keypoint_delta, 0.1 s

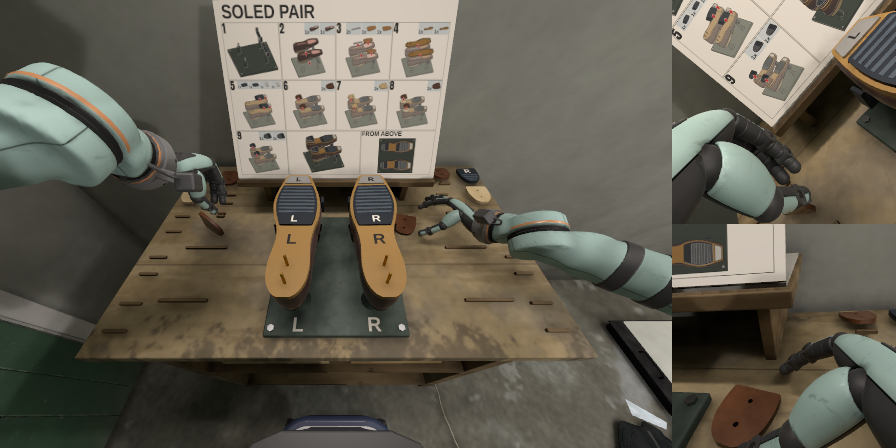R 201 388 340, -74 65 18, 23 0 97, 81, tips 15 1 105, 18 79 105, 4 117 94. L -204 266 271, 0 100 -1, -4 -1 -100, 12, tips 13 -27 104, 18 -52 106, 4 -52 105. Base. Head 0 33. Camera 421, 0 76 65, 100 0 0

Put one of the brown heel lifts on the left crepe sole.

R500500500t500500500i500500500m500502499 L482513513494501479507501522t500512500i500490500m500489500 E499499
